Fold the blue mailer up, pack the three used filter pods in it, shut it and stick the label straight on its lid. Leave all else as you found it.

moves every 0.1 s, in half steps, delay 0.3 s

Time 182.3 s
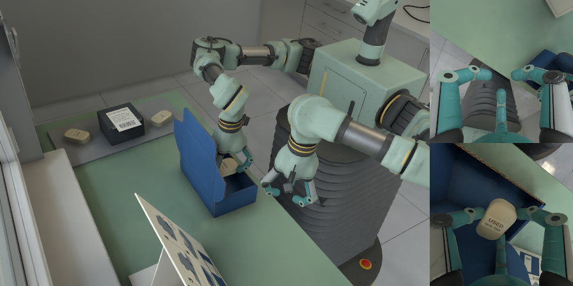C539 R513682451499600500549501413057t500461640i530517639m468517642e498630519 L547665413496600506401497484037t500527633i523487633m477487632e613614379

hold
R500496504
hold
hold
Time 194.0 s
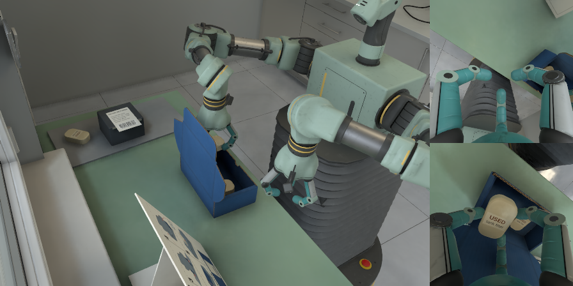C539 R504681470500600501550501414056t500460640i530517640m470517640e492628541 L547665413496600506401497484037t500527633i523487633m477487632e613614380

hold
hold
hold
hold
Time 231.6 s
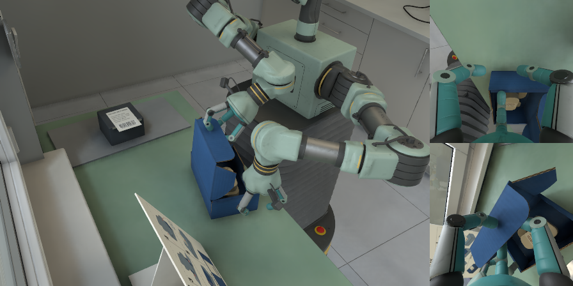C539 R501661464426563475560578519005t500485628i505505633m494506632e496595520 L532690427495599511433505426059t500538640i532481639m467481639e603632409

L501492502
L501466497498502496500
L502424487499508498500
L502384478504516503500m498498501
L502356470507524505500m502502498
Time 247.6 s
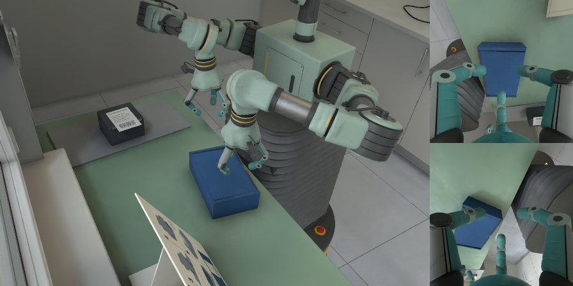C539 R501666500512599500594489533060t500462639i533519639m467519639e454616556 L519666439498600507437504423059t500538639i532481639m468482639e586619414

hold
hold
L500496504
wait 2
Rt500498502i502501502m499501502
Rt500488507i510506506m490506507
Rt500472509i521512509m479513509
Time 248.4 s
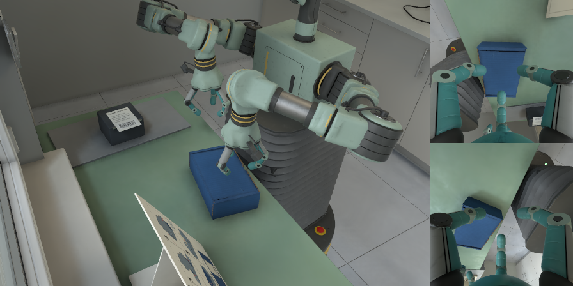C539 R501666499512599501594489533060t500462639i533519639m467519639e454616556 L518666439497600506437503423059t500538639i532481639m468482639e586619414

Rt500464506i528516507m471517507
Rt500469501i525515502m475515502
Rt500483498i519511498m481511498
Rt500493498
hold
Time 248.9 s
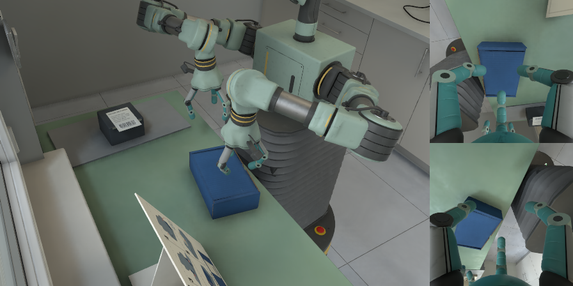C539 R501666499512599501594489533108t500436649i552530648m448530648e454616556 L518666439497600506437503423059t500538639i532481639m468482639e586619414

Rt500499500
hold
B500504500
B501516499
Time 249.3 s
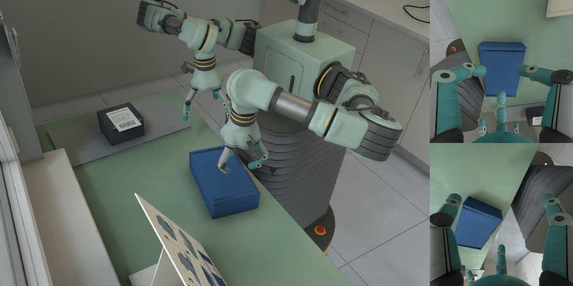C539 R501666499512599501594489533142t500418646i571541647m429541647e454616556 L518666439497600506437503423059t500538639i532481639m468482639e586619414

B501532497
B501544497
B502547497
B502540498
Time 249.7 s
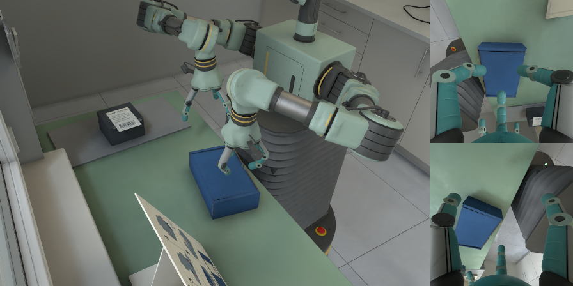C539 R501666499512599500594488533142t500418647i571541647m429541646e456616554 L519665439498600506437503423059t500538639i532481639m468482639e587619412

B501526498
hold
hold
hold
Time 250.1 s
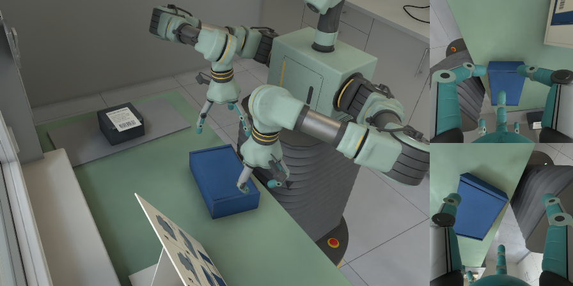C539 R514666482511599501594489532142t500418647i571541647m429541646e467616541 L530666422497600507436504423059t500538639i532481639m468482639e597619397

hold
hold
hold
hold
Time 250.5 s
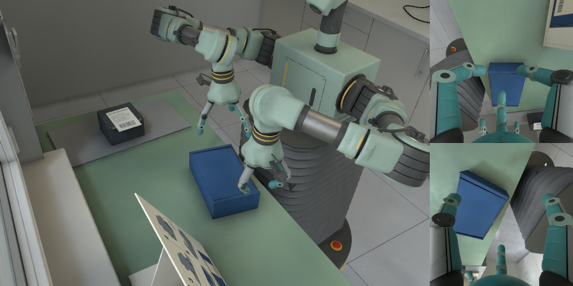C539 R513666483512599500594488532142t500418647i571541647m429541646e468616540 L530665423498600506436503424059t500538639i532481639m468482639e597619395

hold
R453494514509524509500t500503500i498499500m503498500
R407492520521548518500t500511500i491494500m510494500
R367488527528568528500t500512500i490494500m511494500
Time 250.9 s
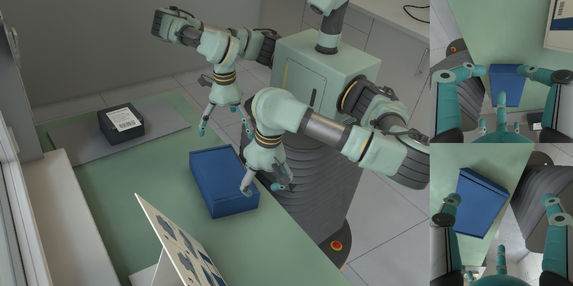C539 R514666481512599501594489532142t500418647i571541647m429541646e468616539 L531666421497600507436503423059t500538639i532481639m468482639e598619395

R351490531528576532500t500510500i490494500m510494500
R348492533529578537500t500507500i491495500m510494500
R346498534526578541500t500505500i490495500m510494500
R346504534523578544500t500505500i490495500m510494500
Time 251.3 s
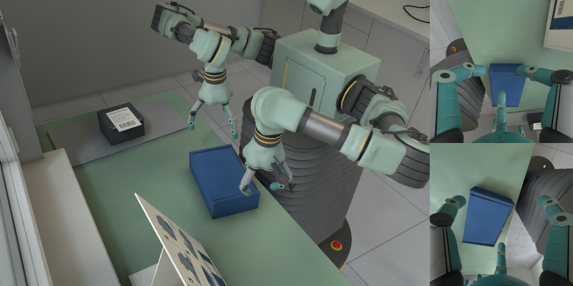C539 R506665483507600505598492518134t500425647i565538647m436537647e468612542 L531666421498600507436503423059t500538639i532481639m468482639e598619395

R346510534521578548500t500506500i490494500m510494500
R344518535518576551500t500507500i490494500m510494500
R344524535516574555500t500508500i490494500m510494500
R346528534512572557500t500509500i490494500m510494500
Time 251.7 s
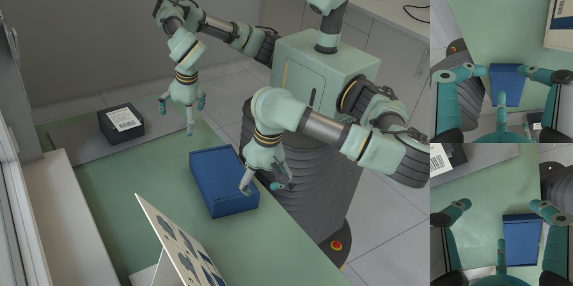C539 R479665489492597522595514472106t500435647i552530647m449529647e470606545 L531666421498600506436503423059t500538639i532481639m468482639e598619395

R354528532509566556500t500509500i490494500m510494500
R393520525505548543500t500509500i490494500m511494500
R439512517503528528500t500509500i489494500m510495500
Rt500511500i495497500m505498500
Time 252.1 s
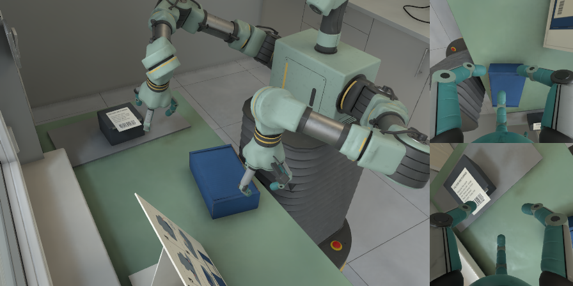C539 R455668494479591536569540440082t500445647i540523647m461522647e471606543 L531666421498600506436503423059t500538639i532481639m468482639e598619395

Rt500512500i495497500m504498500
Rt500513500
Rt500507498i489493497m510494497
Rt500504500i499499500m500499500
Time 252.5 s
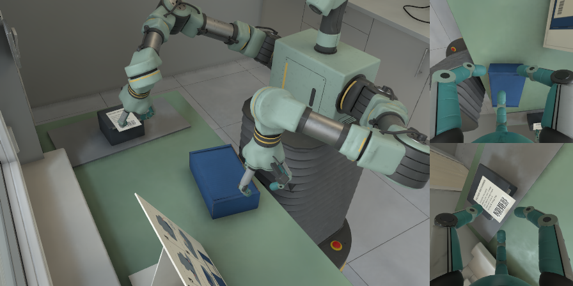C539 R441671497471585544547553429057t500456647i529517647m472516647e471608540 L530666421498600506436503423059t500538639i532481639m468482639e598619395

R501498502t500502500 L501498502
Rm496502501
R502498499
hold
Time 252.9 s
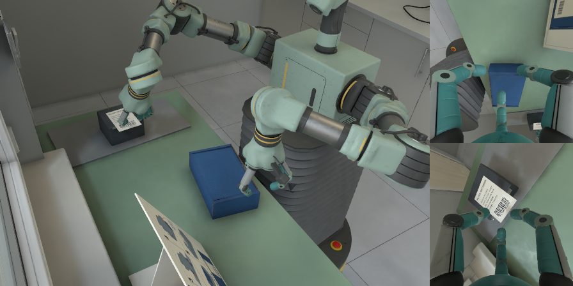C539 R441671497471585544546553429041t500468646i523513646m477514646e471608540 L531666421498600507436503423059t500538639i532481639m468482639e598619395

hold
hold
hold
R497526508
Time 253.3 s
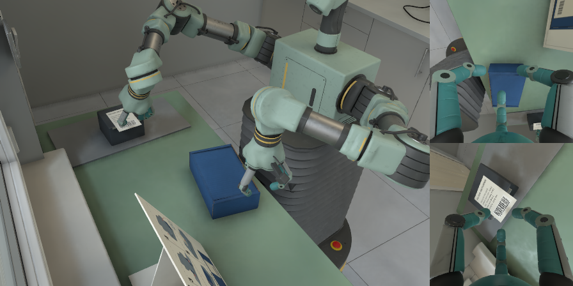C539 R441671497470585544546553429045t500469647i526515647m474515646e471608540 L531666421498600506436503423059t500538639i532481639m468482639e598619395

R494552510
R493570513
R493570513
R492558515
R490544519
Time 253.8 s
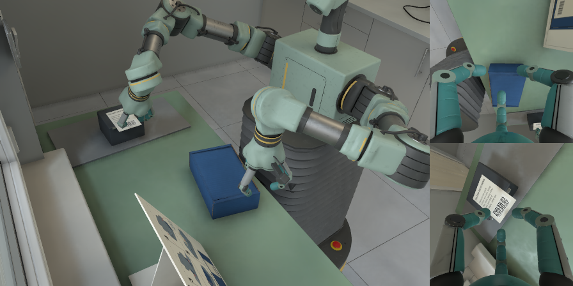C539 R441673497470585544546553429045t500469647i526515647m474515646e470610540 L531666421498600507436503423059t500538639i532481639m468482639e598619395

R484526526
R482512530
R486504525
hold
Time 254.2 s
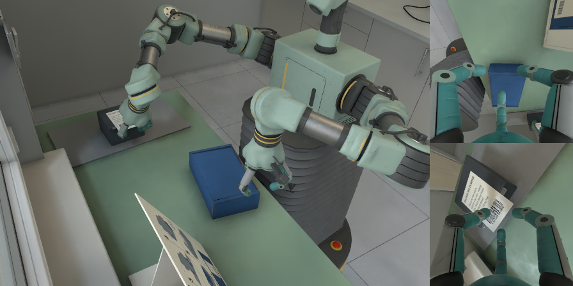C539 R439684499471585544546553429045t500469647i526515647m474515646e467617541 L531666421498600507436503423059t500538639i532481639m468482639e598619395

R499498507500498500500
hold
R501496502
hold
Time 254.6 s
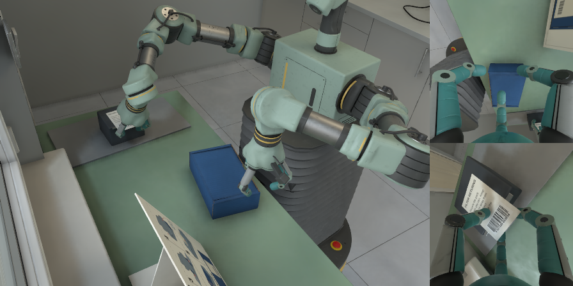C539 R437686503471585544546553429045t500469647i526515647m474515646e466618545 L531666421498600506436503423059t500538639i532481639m468482639e598619395

Rt500505500i496498500m503498500
Rt500506500i495497500m504498500
R501496502t500506500i495497500m504498500
R501492502t500506500i495497500m504498500
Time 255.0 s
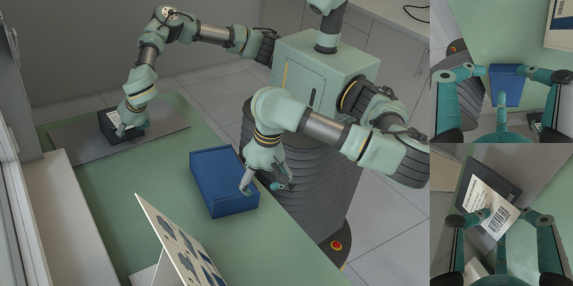C539 R436686503470585544547553429045t500469647i526515647m474515646e466618545 L531666421498600507436503423059t500538639i532481639m468482639e598619395

R501490502t500501500i495497500m504498500
R501488502i495497499m504498500
R501486502i495497500m504498500
R501486502i495497500m504498500
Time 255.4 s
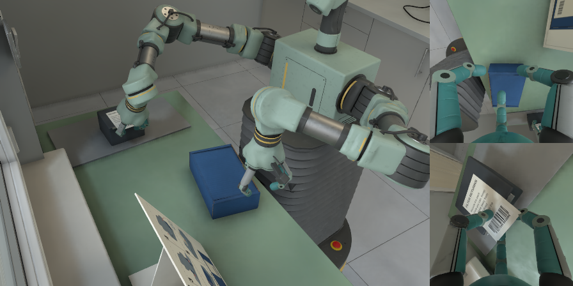C539 R436686503470585544547553429033t500476647i521512647m478513646e466617545 L531666421498600507436503423059t500538639i532481639m468482639e598619395

R502484504i496498500m504498500
R502484504i495497500m504498500
R502484504i495497500m504498500
R502486504i495497500m504497500
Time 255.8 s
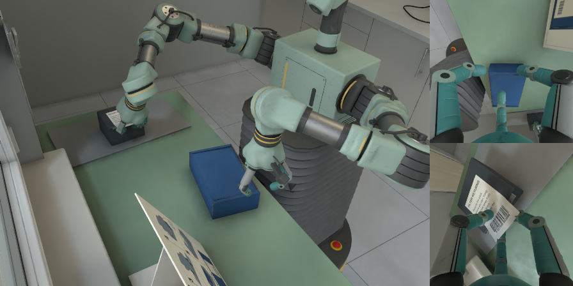C539 R436684503470585544547553429026t500476647i515509647m482510647e466616545 L531666421498600507436503423059t500538639i532481639m468482639e598619395

R500486504i495497500m504497500
R500486504i495497500m504497500
R500486504i495497500m505498500
Rm505498500
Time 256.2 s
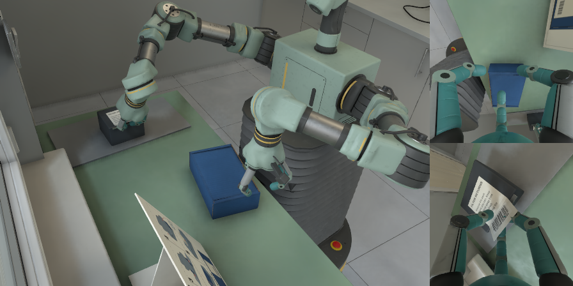C539 R436682503470585544547553429019t500476647i511506647m486508647e466615545 L531666421498600506436503423059t500538639i532481639m468482639e598619395

R499492503m505498500
Ri498499499m505497500
Rt500504499i494497497m505497497
Rt500510497i488494493m511494493
